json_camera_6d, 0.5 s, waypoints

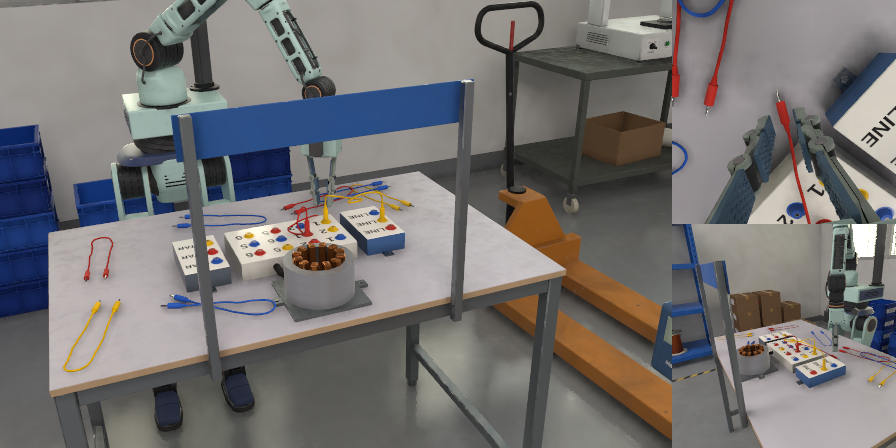R -33 -69 1797, 3 91 41, 96 9 -27, 24. Base. Camera 1546, -3 -91 -41
{"arm": {"position": [-0.033, -0.069, 1.797], "rotation": [0.282, -0.400, 0.872, 0.959, 0.089, -0.269], "gripper": 0.024}, "base": [0.000, 0.000, 0.000]}

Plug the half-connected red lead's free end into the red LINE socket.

{"arm": {"position": [-0.034, -0.031, 1.813], "rotation": [0.282, -0.400, 0.872, 0.959, 0.088, -0.270], "gripper": 0.024}, "base": [0.000, 0.000, 0.000]}
